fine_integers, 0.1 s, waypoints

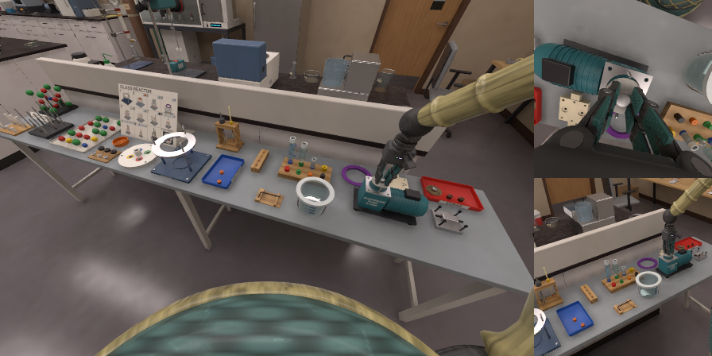R 644 -442 169, 0 0 -100, 33 95 0, 21. Base. Head 0 46. Camera 131 -1 694, 70 0 -72, 0 -100 0
64410,-44210,16886,-5195,-30965,27,2061,0,0,0,13,8006

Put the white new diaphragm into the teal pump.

64435,-44208,14726,-5313,-30986,28,1248,-15,1,-5,97,7957
